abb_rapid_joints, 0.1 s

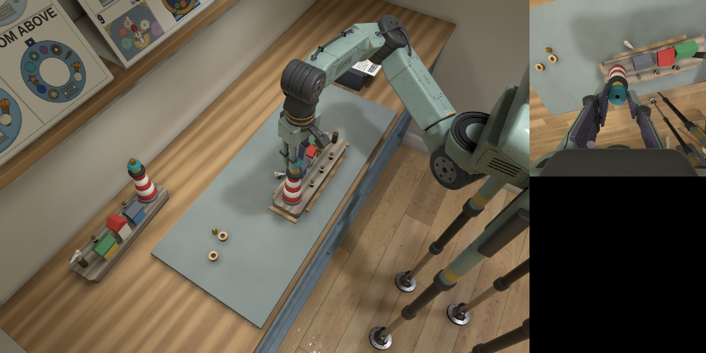R joints 31 111 -67 110 118 -103 102, 575 203 225, 0 0 -100, -26 -96 0, 32. Torso joints 614. Base. Camera 320 730 977, 32 -48 -82, -84 -54 -1
MoveAbsJ [30.8,110.8,-66.6,110.3,118.4,-103.0,102.4], vmax, fine, tool0;
g_MoveTo 31.9;
Set_torso [614.0];
Set_base [0.0,0.0,0.0];

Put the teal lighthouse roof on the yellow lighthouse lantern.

MoveAbsJ [30.9,110.4,-67.0,110.9,117.9,-102.6,102.6], vmax, fine, tool0;
g_MoveTo 28.5;
Set_base [-0.1,0.1,0.0];
